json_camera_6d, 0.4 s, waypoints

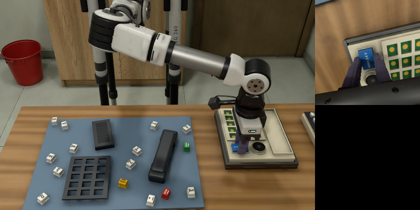R 223 108 919, 0 77 64, -1 -64 77, 25. Base. Camera 725, 0 -77 -64
{"arm": {"position": [0.223, 0.108, 0.919], "rotation": [-1.000, 0.011, -0.010, -0.014, -0.640, 0.768], "gripper": 0.025}, "base": [0.000, 0.000, 0.000]}

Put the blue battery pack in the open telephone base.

{"arm": {"position": [0.223, 0.109, 0.920], "rotation": [-1.000, 0.012, -0.008, -0.014, -0.640, 0.768], "gripper": 0.040}, "base": [0.000, 0.000, 0.000]}
